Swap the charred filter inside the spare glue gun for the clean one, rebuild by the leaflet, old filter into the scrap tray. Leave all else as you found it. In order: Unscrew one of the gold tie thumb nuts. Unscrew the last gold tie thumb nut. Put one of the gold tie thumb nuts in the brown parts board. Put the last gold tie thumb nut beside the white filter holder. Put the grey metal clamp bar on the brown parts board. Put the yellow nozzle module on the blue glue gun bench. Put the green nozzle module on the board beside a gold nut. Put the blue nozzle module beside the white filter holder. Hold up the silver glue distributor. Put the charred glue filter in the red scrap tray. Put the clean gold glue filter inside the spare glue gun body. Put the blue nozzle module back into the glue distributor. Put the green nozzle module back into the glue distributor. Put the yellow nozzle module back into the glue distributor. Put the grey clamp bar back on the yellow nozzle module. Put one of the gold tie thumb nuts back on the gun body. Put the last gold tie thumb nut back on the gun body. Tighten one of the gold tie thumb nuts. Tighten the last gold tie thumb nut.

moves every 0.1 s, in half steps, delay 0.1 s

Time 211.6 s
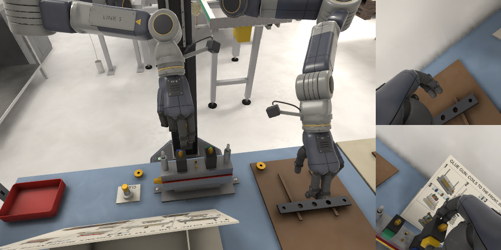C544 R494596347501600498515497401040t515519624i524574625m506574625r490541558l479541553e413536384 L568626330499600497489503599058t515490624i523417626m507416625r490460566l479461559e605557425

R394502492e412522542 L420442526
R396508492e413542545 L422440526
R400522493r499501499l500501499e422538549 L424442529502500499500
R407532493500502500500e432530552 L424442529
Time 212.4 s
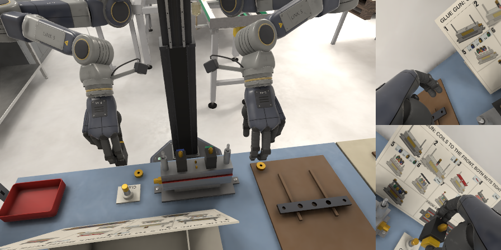C544 R451608343500600498513498401040t515519624i524574625m506574625r490542556l478542551e379547406 L533602342500600497489503599060t515491624i523416625m507415625r490460566l479461559e596541415

R415552493 L409500531e445496452
R414552495 L415510531e440500453
R416554496 L442522523e456510465
R419554494499502502500 L471530515e473518478
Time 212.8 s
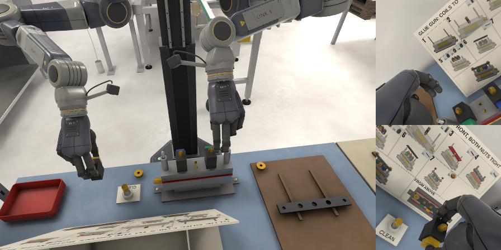C544 R432621341501600498512498401040t515519624i524574625m506574625r490542556l478542551e370553418 L513603348500600498489502599060t515491624i523416625m507415625r490460566l479461559e585540405

R431562496 L492520506500500500500e490510491
R445570497
R469562500
R487546501
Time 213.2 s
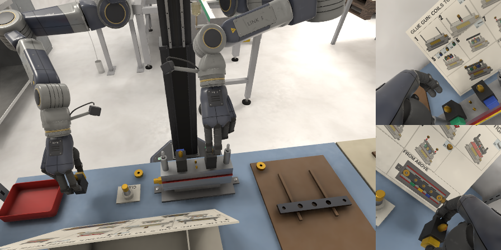C544 R417636340500600498511498401040t515519624i524574625m506574625r490542556l478542551e367561426 L511607349500600498489502599060t515491624i523416625m507415625r490460566l479461559e582541403

R499524502e504516495
R503506503e501502496
Re501498496
hold
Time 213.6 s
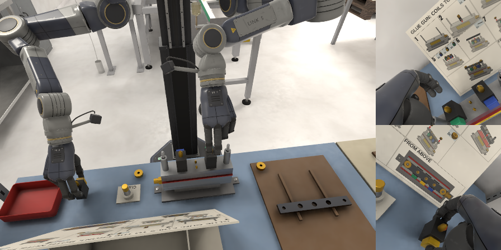C544 R416641339500600498511498401040t515519624i524574625m506574625r490542556l478542551e367565426 L511607349500600498489502599060t515491624i523416625m507415625r490460566l479461559e582541403

hold
hold
L503500503
R504496501 L505502504
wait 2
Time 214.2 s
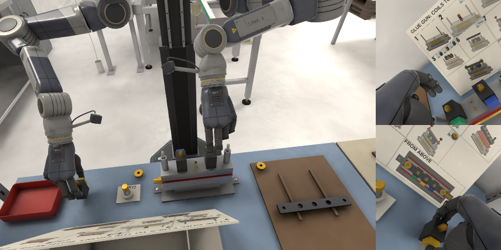C544 R417641339500600498511498401040t515519624i524574625m506574625r490542556l478542551e367565426 L511607349500600498489502599060t515491624i523416625m507415625r490460566l479461559e582542403

hold
R501508502499500498500 L501518502
R501520502499500496500 L501538502
R501522502 L501546502
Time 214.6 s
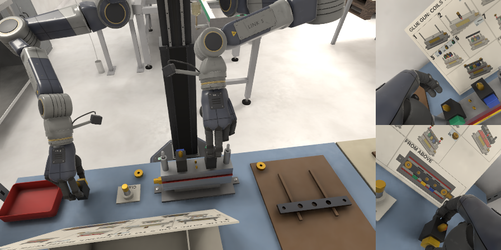C544 R417642339501600498511498401040t515519624i524574625m506574625r490542556l478542551e367566426 L511610349500600498489502599060t515491624i523416625m507415625r490460566l479461559e582543402

R503518503t501520496i499490498m500490498r500501500 L503544503t500494500i500504500m500504500
R503510503t500507499i500497499m500497499 L503534503t500493500i500505500m500505500e493516494
Rt500499500i500501500m500501500r500499500 L501520502
R501500504t500498500i500502500m500502500r500499500 L501510502t500495500i500505500m500505500
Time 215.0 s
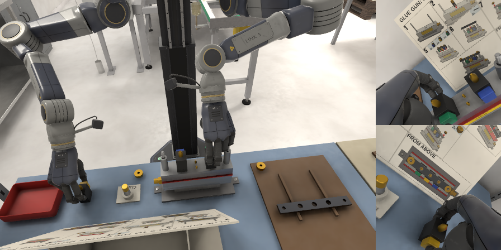C544 R417646339502600498511498401042t515518624i524575625m507575626r490543556l478542551e368569426 L512619349500600498489502599051t515486624i523420625m507419625r490460566l479461559e581548401

Rt500497500i500503500m500503500 L501506502i500505500m500505500
Rt500496500i500504500m500504500 Lt499497500i500505500m500505500
Rt500492500i500509500m500509500r500500503l500499504 Lt499497500i500505500m500505500
Ri500506500m500506500r500499504l500499503 Lt500496500i500502500m500502500r500500499
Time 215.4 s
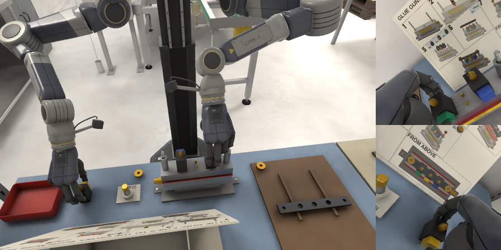C544 R417646340502600498511498401050t515514624i524579625m507579626r490542556l478542551e368569426 L512620349500600498489502599044t515483624i523424626m507424625r490460566l479461559e581549401

Rt500496500r500499508l501498506 Lt501485498i500506499m499505499r500500497l500500498
R501492502l500499503 L501496504t502476495i499510498m499510497
R502472501l500500503 L501478502t502475493i499512497m499511496r500500497l501500497
R504448501r500500502l500500502e495462496 L501454502t503474493i499515497m500514496r500500497
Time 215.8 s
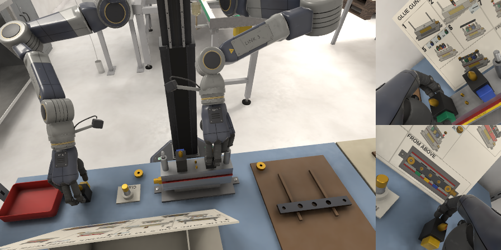C544 R417645340502600498511498401060t515509624i524584625m507584626r490540564l478540557e368569427 L511620349500600499489501599041t515480624i524425626m506424625r490460564l479461558e581549401

R517428505e496452491 L503426503l501499498e504458509
R535416508r500500501e502452486 L505408504r500500497l500500498e506450514
R558424508l501500501e510462472 L523412506l500500498e518456524
R576440509e518474457 L544430512r500499497l500500498e536466537
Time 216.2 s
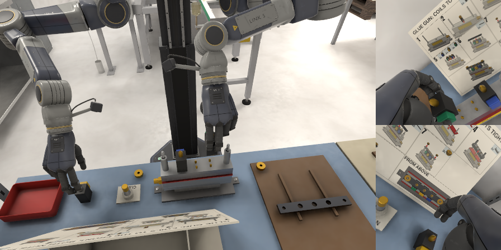C544 R422629340502600498511497401060t515509624i524584625m507584626r490540566l478540558e367560426 L512603349500600498489502599040t516481624i524426625m507425625r490460561l479460555e582541403

R587448509e524480449 L572460518e554480552
R587448509l500499501e529480446 L590492520t502473493r500499497l500499498e569518558
R587448509e535478441 L594516522e574546562
R586450511e540478438 L590534520e564544563
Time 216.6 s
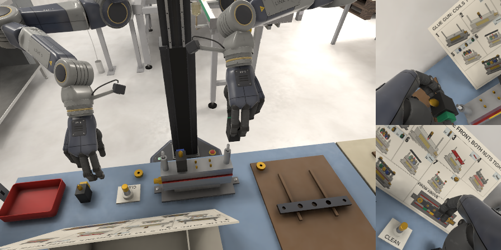C544 R440618342502600498511498401060t515509624i524584625m507584626r490540566l479539559e371554416 L528597353500600498489502599040t516481624i524426625m507425625r490459558l478460553e594538414

R586450511e546476438 L580550520i498514497r500499499l500499499e551534562
R584450511499502502500e552474438 L571562520
R584452511e558474439 L568568519
R589458510e564478441 L566568516r500498499
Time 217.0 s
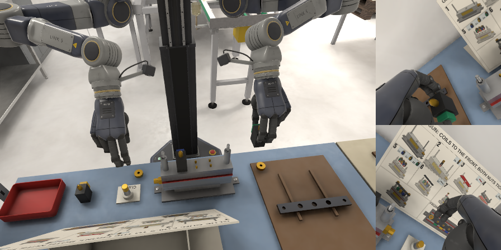C544 R460607344501600498510497401060t515509624i524584625m507584626r490540566l479539560e381549403 L546609357500600498489502599040t516481624i524426625m507425625r490458556l478459551e606547428

R592472511e572484441 L566568516
R594486511e580490443 L566568516
R594498511e581502447 L558572516
R588510512e583508454 L546574513
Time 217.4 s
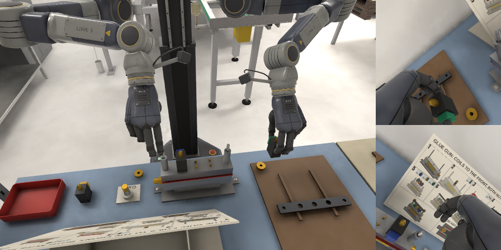C544 R480602346501600498510498401060t515509624i524584625m507584626r490540566l479539560e397544390 L561625360500600498489502599040t516481624i524426625m507425625r490457556l478458551e612555440

R560524508e558512470 L526564509
R530530504e533514484 L509546505
R508520502e512514493 L499522504
Re502504499
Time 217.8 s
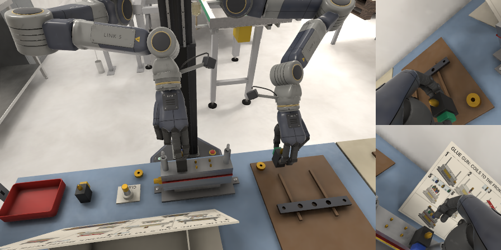C544 R492607347500600498510498401060t515509624i524584625m507584626r490540566l479539560e410547383 L566639361500600498489502599040t516481624i524426625m507425625r490457556l478458551e614564445

hold
hold
hold
hold
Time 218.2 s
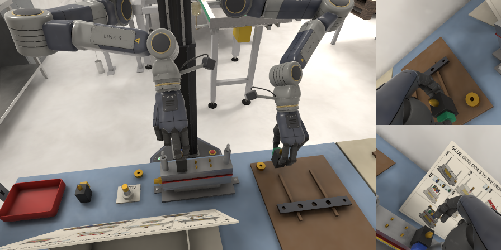C544 R492607347501600498510498401060t515509624i524584625m507584626r490540566l479539560e411547383 L566639361500600498489502599040t516481624i524426625m507425625r490457556l478458551e614564445

R497500503 L496498499
R495500503 L496496499
hold
hold
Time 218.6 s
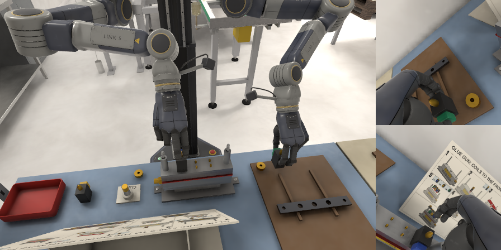C544 R492607347501600498510498401060t515509624i524584625m507584626r490540566l479539560e410547383 L566639361500600498489502599040t516481624i524426625m507425625r490457556l478458551e613564445

hold
R497520503502498501500 L497510503500502500500
R495540503 L497520503
R496546501 L498522501
R498542501t500504500i500496500m500495500 L498518501t501480495i499511498m499510497
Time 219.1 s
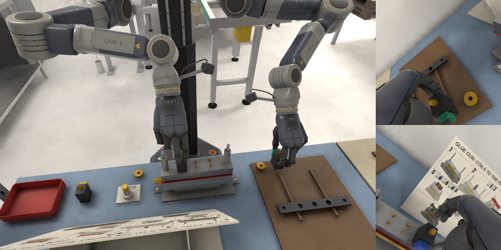C544 R492612347500600499511499401060t515509624i524584625m507584626r490540566l479539560e410550383 L566641361500600499490501599040t516481624i524426625m507425625r490457556l478458551e613566445

R499532504t500505500i500495500 L498512501t500493499i500504499m500503499
R497522503t500505500i500495500m500495500 Lt500501500i500499500m500499500
R498512501t500504500i500495500m500494500 Lt500502500i500498500m500498500
R498504501t500504500i500495500m500494500 Lt500503500i500497500m500497500
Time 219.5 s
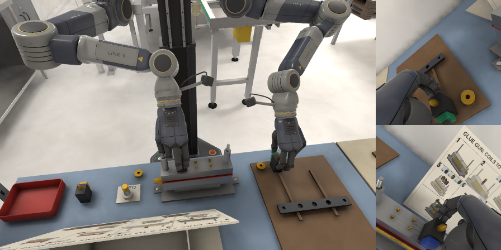C544 R492620347500600499511499401051t515513624i524580625m507580626r490540566l479539560e410555382 L566644361500600498490502599042t515482624i524425625m507425625r490457556l478458551e613569445

Rt500504500i500495500m500494500e504496499 L499500502t500504500i500496500m500496500
Rt500504500i500495500m500500499 Lt500508500i500491500m500491500r500502504l500501501
Rt500499500i499499500m500499499 Li500494500m500494500l501502505
Rt501509498i499496499m499494498r500500499l500501499 Lt500504500i500496500r500502507l500501504
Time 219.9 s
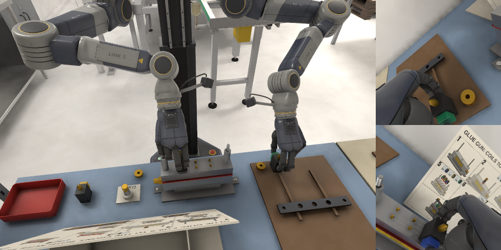C544 R491620347500600499511498401044t515517625i524575626m507575626r490540566l479539560e411554382 L566644361500600498490502599052t515487625i524420625m507419625r490457556l478459551e613569445

Rt502519496i499491498m499489497r500500497l501500497 Lr500500504l500501503
Rt502526494i499486497m499486496 Lr500500502l500500502
Rr500500497l501501497 L497498503r500500502
Ri499486497m500486496r500500497l501501497 Ll501500502
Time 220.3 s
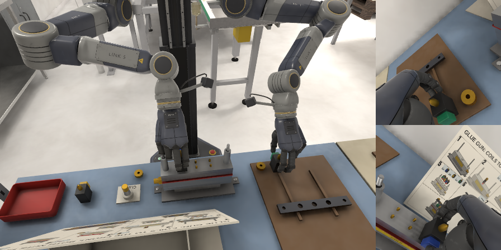C544 R491620347500600499511499401041t515519624i524575625m506574625r490540564l479539557e411554382 L566644361500600498490502599060t515491624i524416625m507416625r490459562l478460556e613569445

hold
Rr500500497l500500498 Lr500500502l500500502
hold
Rt501525494r500501497l500500498
R499486504 L497484503r500501501
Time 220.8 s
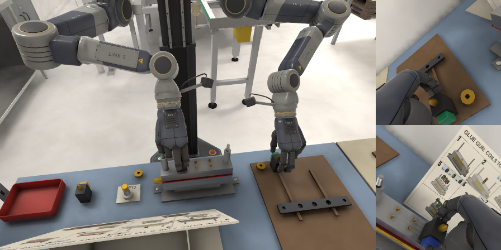C544 R491620347500600499511499401040t515519624i524574625m507574625r490540560l479540554e411554382 L566644361500600498490502599060t515491624i524416625m507416625r490459565l478460559e613569445

R499464504 L497458503l501501501
R499436502r500501498l500501499e497464503 L492434500e503450490
R498412501e496450505 L478416498e500438477
R483406502e484456512 L458412493e491444464
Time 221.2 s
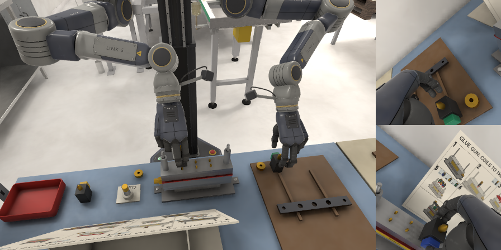C544 R492613347500600499511499401040t515518624i524574625m507574625r490541558l479540552e410550383 L565636361500600498490502599060t515491624i524416625m507416625r490460566l479461560e614563445

R455422498t502526494i498488498r499501499l500501499e460464524 L439422487
R427452494e436476536 L425428486
R407484491e423494545 L421430485
R398512493 L421432485
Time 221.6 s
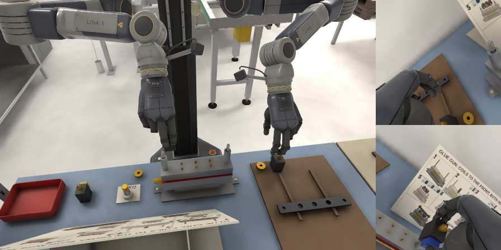C544 R483597346500600499511498401040t515518624i524574625m507574625r490542556l478542551e401542388 L553619358500600498490502599060t515491624i524416625m507416625r490460566l479461560e611553435

R402532494 L423434485
R410548494e434532550 L419444484e450472432
R419558494e445532549 L412458482e438474425
R422564495e451536549 L406476480e433484426
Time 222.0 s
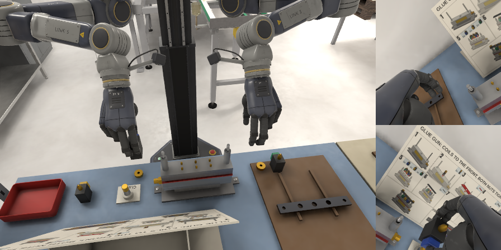C544 R462603344501600499511499401040t515518624i524574625m507574625r490542556l478542551e384547400 L536605354500600498490502599060t515491624i524416625m507416625r490460566l479461560e602546421

R422566495e458538549 L403492482e426496428
R422566495e462538550 L403506482e418508430
R422566495e468536547 L405516482e416512437
R428570497e476536541 L421538485e428522451
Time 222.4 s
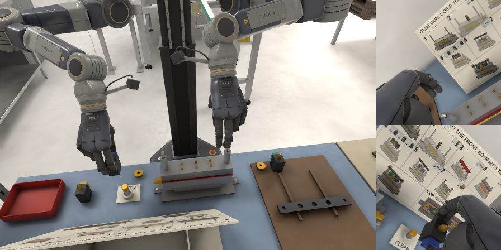C544 R444619342501600499511499401040t515518624i524574625m507574625r490542556l478542551e374555411 L514602349500600499490501599060t515491624i524416625m507416625r490460566l479461560e585544405

R440578498e485544533 L449566490e451536468
R463574500e495544517 L476574498
R485560502e500538508 L494564500
R498536501e504526499 L503540503
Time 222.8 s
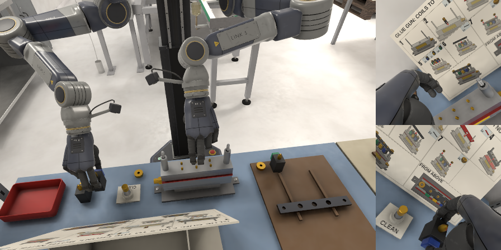C544 R431636341501600499511499401040t515518624i524574625m507574625r490542556l478542551e370564419 L501615347500600499490501599060t515491625i524416625m507416625r490460566l479461560e573551397

R501512502 L503514505
hold
L501498502
hold
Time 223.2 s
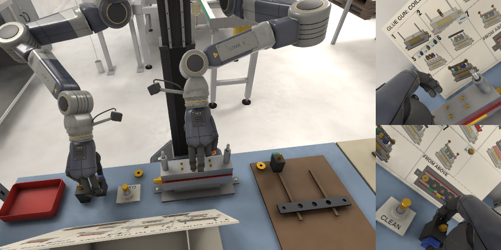C544 R430641341501600499511499401040t515518624i524574625m507574625r490542556l478542551e370567419 L501620347500600499490501599060t515491625i524416625m507416625r490460566l479461560e573553396

R501498502
hold
L506498502
hold
hold
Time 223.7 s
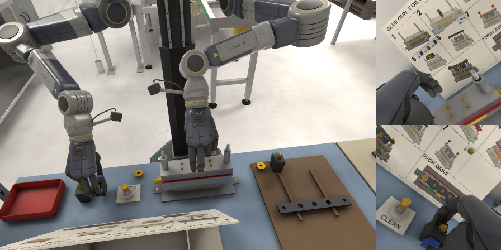C544 R430641341501600499511499401040t515518624i524574625m507574625r490542556l478542551e370567420 L501620346500600498490502599060t515491625i524416625m507416625r490460566l479461560e573553396

hold
R502508499t503531491i499485496m499484495r500501500 L501518502
R505518497502498499500t505545482i498477493m499477491 L501538502
R504520499t506547480i497475493m499476491 L502546501
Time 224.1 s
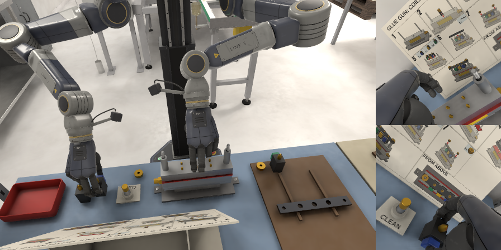C544 R430642341501600499511499401040t515518624i524574625m507574625r490543556l478542551e371568419 L502622346500600498490502599060t515491625i524416625m507416625r490460566l479461560e573554396

R502516501t504538487i498482495m499481493 L504542501t500496500i500504500m500504500
R501510502t501513498i499494499m499494499 L503532505t500495500i500505500m500505500
R501504502t500498500i500501500m500501500 L501520504i500505500m500505500
Rt500497500i500502500m500502500 L501510502498500499500t500496500i500505500m500505500e496504499
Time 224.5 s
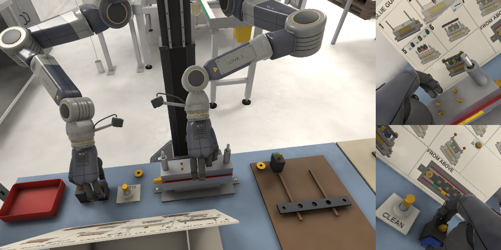C544 R431646341501600500512500401040t515519624i524574625m506574625r490543556l478542551e371571419 L502631346500600499490501599055t515488625i524419625m507419625r490460566l479461560e573560396

Rt500497500i500503500m500503500 L501504502t499496500i500505500m500505500e494498498
Rt500496500i500504500m500504500 L501502502t499496500i500505500m500505500e497498497
Rt500492500i500508500m500508500r500498503l501498502 Lt500496500i500505500m500502500
Rt500494500r500499503l501497503 Lt500496500i500499500m500499500
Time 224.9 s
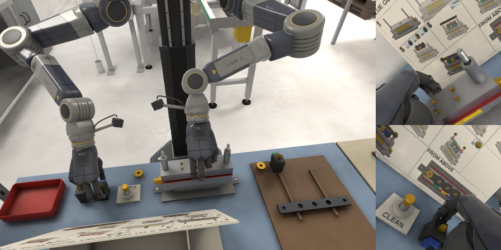C544 R431646341501600500512500401047t515515624i524577625m506577625r490543556l478542551e372571419 L502633346500600498490502599045t515484625i524424626m507424625r490460566l479461560e572560396

Rm500505500r500498506l500499504 Lt501492499i499504499m499504499
Rr500499504l500499503 Lt502473493i499514497m499514496r500500498l500499498
Lt504458484i498524494m499523492r500500497l500500497
Rr500500502l501500502 Lt505453480i497527492m499525490l501500497
